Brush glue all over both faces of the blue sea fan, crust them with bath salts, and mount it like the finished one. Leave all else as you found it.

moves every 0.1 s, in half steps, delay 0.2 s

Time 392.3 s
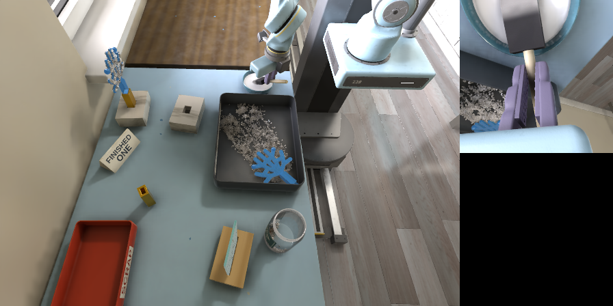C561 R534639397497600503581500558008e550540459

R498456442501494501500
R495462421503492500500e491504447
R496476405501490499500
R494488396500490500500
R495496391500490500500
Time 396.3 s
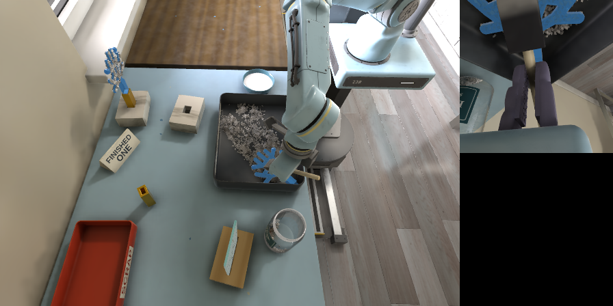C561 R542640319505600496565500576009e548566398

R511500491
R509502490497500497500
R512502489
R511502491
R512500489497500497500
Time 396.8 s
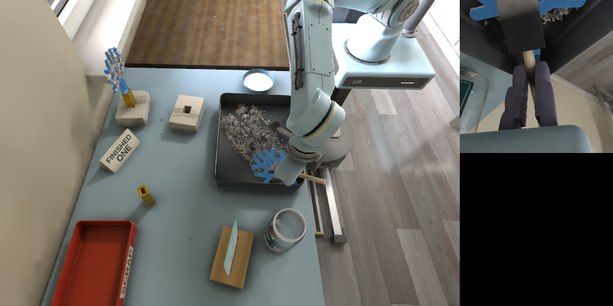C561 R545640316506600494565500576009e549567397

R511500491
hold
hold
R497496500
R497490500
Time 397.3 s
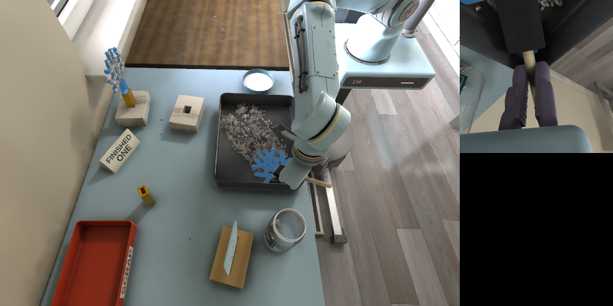C561 R547640314507599493565500576008e549567396

R497486503
R497486503
hold
R500498500
hold
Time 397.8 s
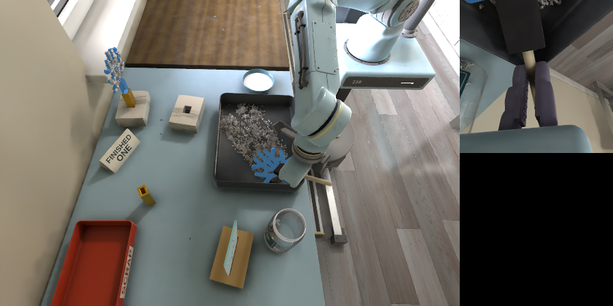C561 R547637315508599493565500576008e549566397

hold
hold
hold
hold
hold
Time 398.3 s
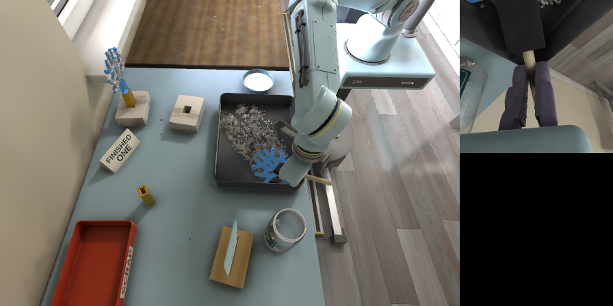C561 R547637315508599493565500576008e549566397

hold
hold
R482500508501490499500
R465502515500478497500
R456506520497474497500
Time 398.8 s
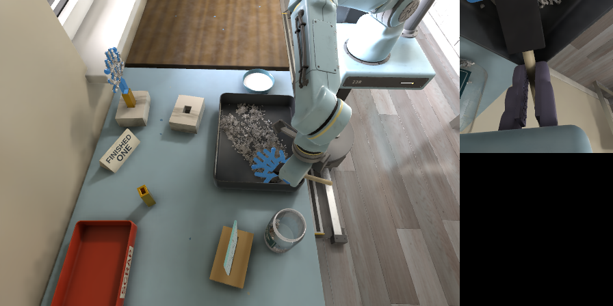C561 R546637315508599493564500577008e549566397

R461510519497476497500
R475514513497484497500
R493514505500492497500e489518506
R507506501500490497500
R513504501499484499500
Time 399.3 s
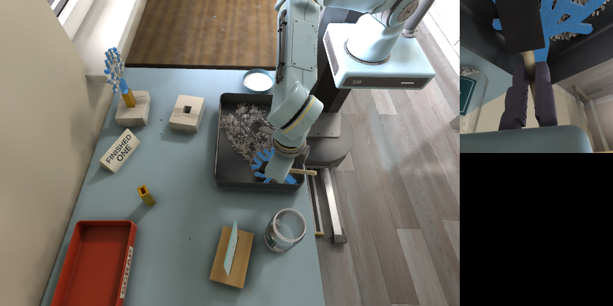C561 R537640319512599493548500588009e545570400

R516502503497480497500
R516502503498478496500
R516502503498480496500
R516502503500480497500
R513500503500478497500
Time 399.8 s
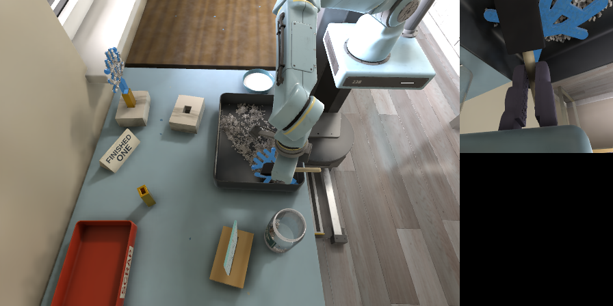C561 R541640320514599495533500594009e545570401

R513500503500478497500
R514500502500480497500
R513500503498480496500
R513502503498478496500
R512502505500478497500
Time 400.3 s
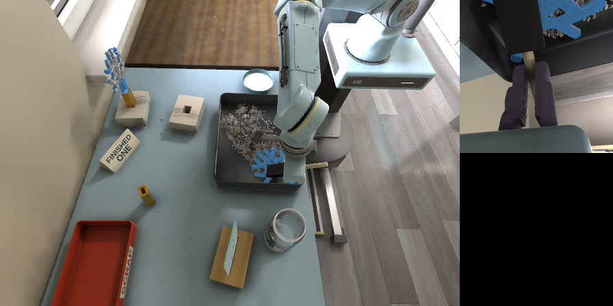C561 R545640321517598497514500599009e545570401

R513500503501480496500
R510500504501480496500
hold
R501500501500496500500
R500492503500500503500e498498506
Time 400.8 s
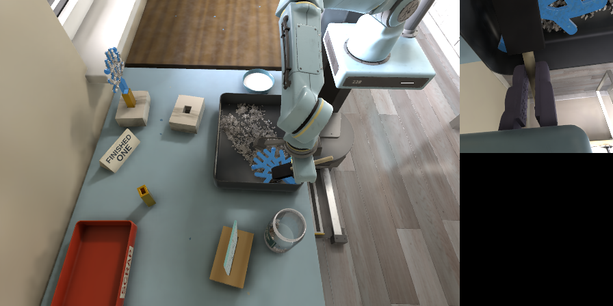C561 R547640322520598501495500600009e545570400

R499480507499502504500
R500464518499506504500
R499452531500510503500
R495450554500516503500
R490458574500524500500
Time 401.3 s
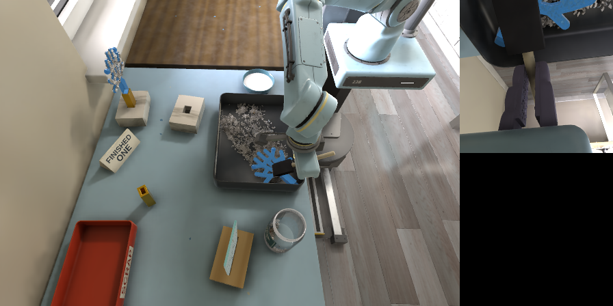C561 R548634325517599500497500600008e545564405

R487470596500528497500e483460600
R485486610500530497500e484466614
R484496620500532497500e490468620
R486500624500532497500e499468622
R483502624501530499500e508470620
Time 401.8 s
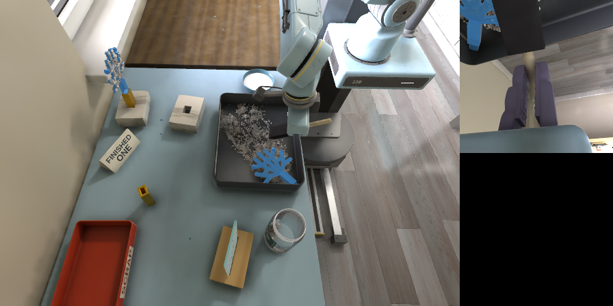C561 R544627349517598496521500598008e542553433

R484502623501530499500e517474617
R484504623499530499500e524476615
R485510616499528499500e526482606
R487522601500522497500e521496588
R491532583500516497500e513508570
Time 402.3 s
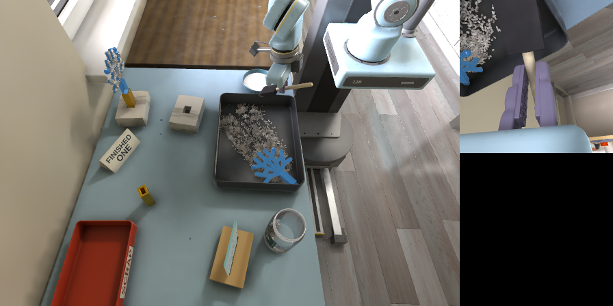C561 R539628382516598490548501587008e546546465

R492540560500510497500
R495544539
R497542519
R499534507
R500526503
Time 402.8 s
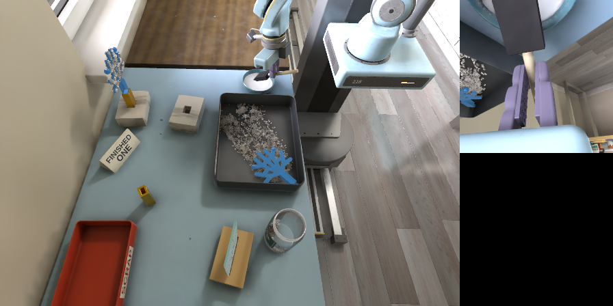C561 R537636400517598488558500582008e547549476

R500518500
R500510500
hold
hold
hold
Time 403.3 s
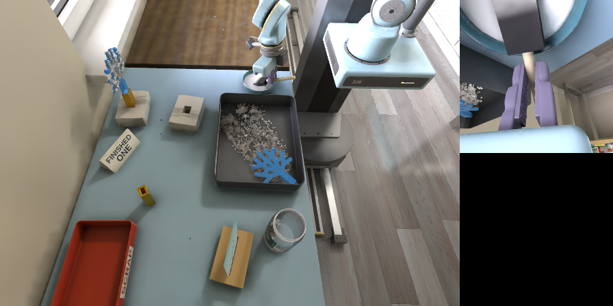C561 R537643401517598488558500582008e545552475

hold
R500496500
R500488500
R500480497
R501472496501502501500
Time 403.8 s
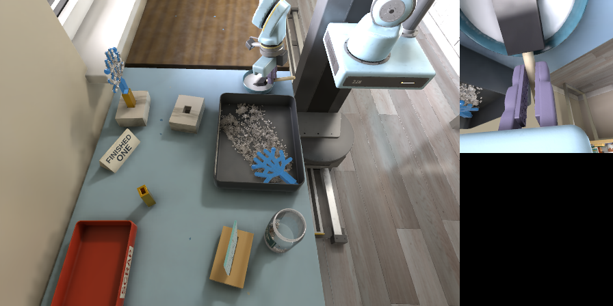C561 R537642401517598488557500582008e545551476

R502462486502504504500e514478494
R504454474502506504500
R506454454501512501500
R509460436500518500500
R511470419500522500500
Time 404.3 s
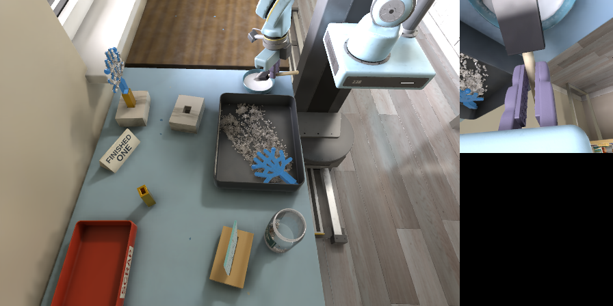C561 R538632396514598489561500579008e549545472

R510478407500526500500e489494426
R511490400500528500500e487502419
R513498399500528500500e489506413
R512502396500528500500e492508410
R511504395500530500500e495510407
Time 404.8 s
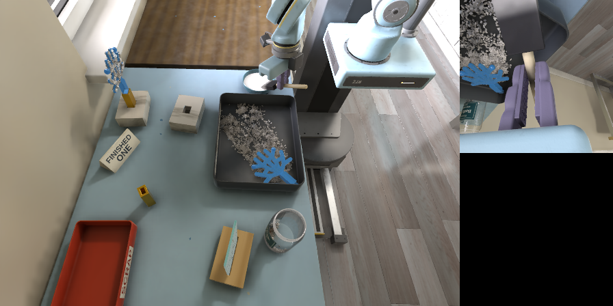C561 R541626372512598486577500563008e547543451

R511506397500530500500e499512408
R511508400499528501500e503516409
R510514402499528501500e505520410
R509520409500526500500e505524416
R507522426500522500500e507524429
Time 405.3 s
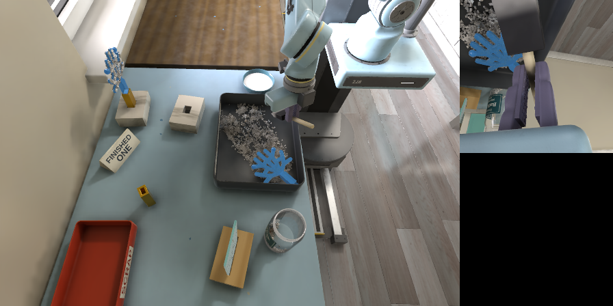C561 R544627347508598484591500542008e546546431

R507524444500516500500e505522446
R504520463499512501500e502518464
R500518479
R501516493500502500500
R501520499
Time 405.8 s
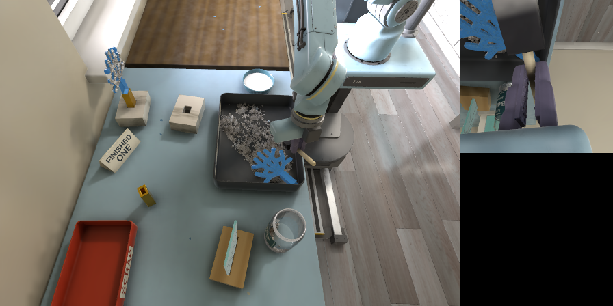C561 R546633328505598482597500525008e548552413

R500524500497500500500
R500524500496500499500
R500518500496500499500
R500512500
R500506494497504500500
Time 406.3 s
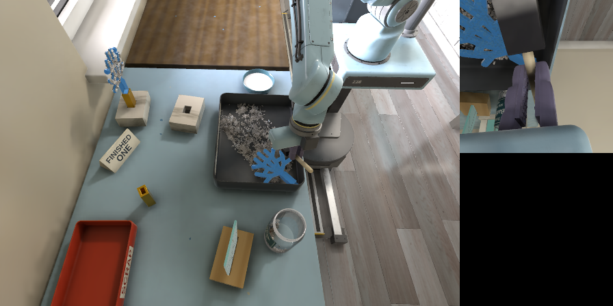C561 R546639327505598480597500524008e546556412

R499502489497506500500
R501500484497506500500
R499500483496506499500
R498500485496508499500
R498502487499508499500
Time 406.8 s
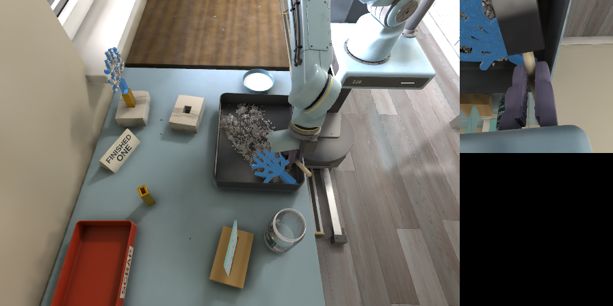C561 R546640325504598478598500520009e546556411

R499502486499508499500
R499500483497506500500
R498500485496506499500
R499500486496508499500
R499500486497508500500
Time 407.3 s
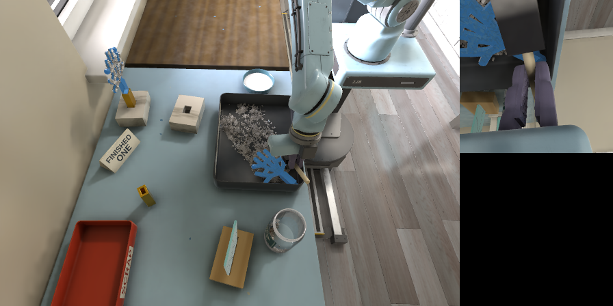C561 R546640321503597476599500514009e547557408

R501500484497506500500
R498500485497506500500
R496500486497508500500
R499502486497508500500
R499502486497506500500e500508494
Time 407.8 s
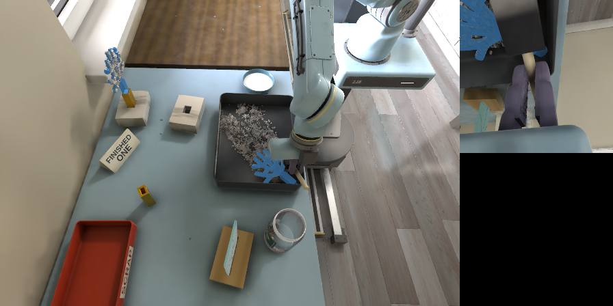C561 R546640317502596473600500506009e548558405

R499500486497506500500e500508494
R499500486497508500500
R499500486497508500500
R498502487497506500500
R500502492497504500500
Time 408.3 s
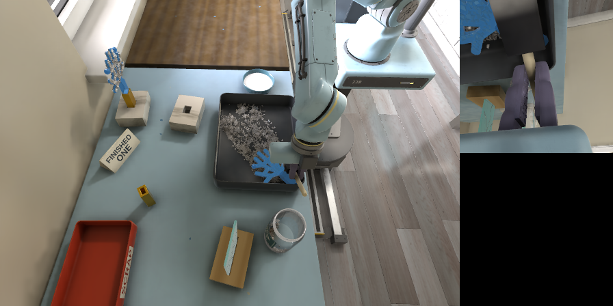C561 R545640313500596471600500499009e549559403

R500500497
R500494500
R500488503
R499486504
R499488504
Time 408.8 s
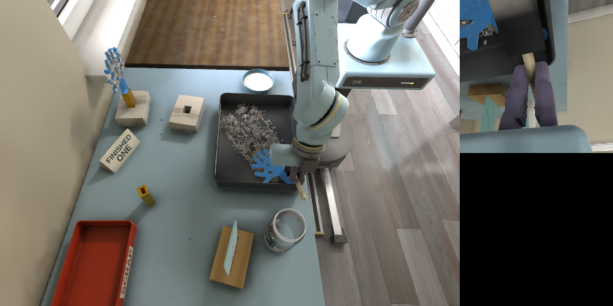C561 R545640312499595469600500497008e549559403

R500492503
hold
hold
hold
hold
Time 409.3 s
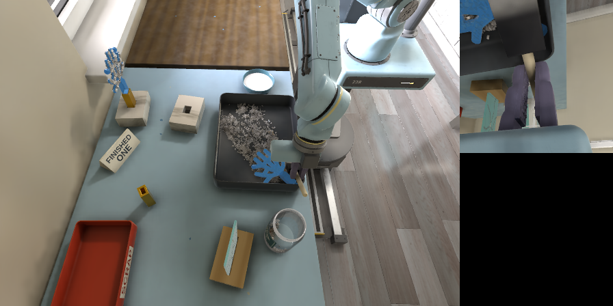C561 R545637313499595469600500497008e550558404

hold
hold
hold
hold
hold
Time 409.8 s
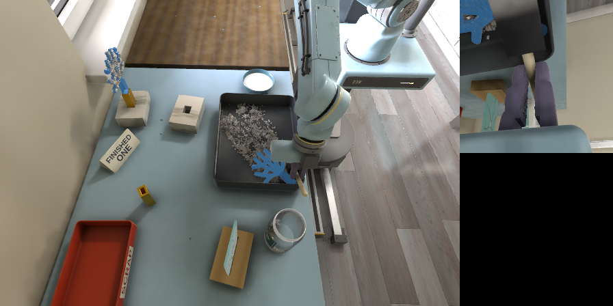C561 R545637313499595469600500497008e550558404

hold
R494500500500484500500
R490500502501468501500e479526508
R485500502501452501500e471540512
R483500504501440501500e472544507
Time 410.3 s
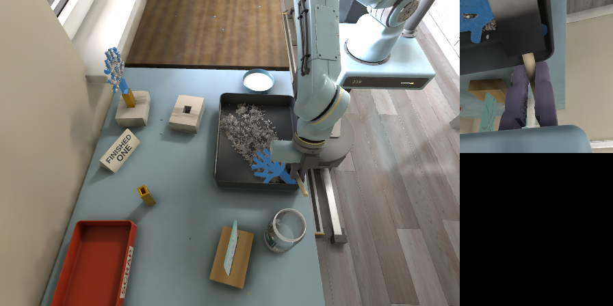C561 R545637313501595470600500505008e547560405

R479502505501432501500e479542503
R479502505501430501500e487538494
R478502507501430501500e492534485
R479500508503432503500e498528482
R479500508503430503500
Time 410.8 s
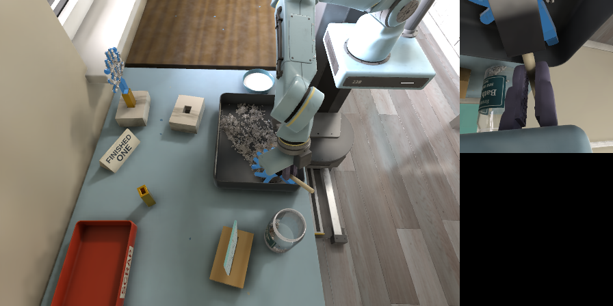C561 R540637314515596475584501554008e543569405

R479500505501430501500
R481506507503440500500
R485510505501452499500
R490512502500470497500
R497514500498488496500
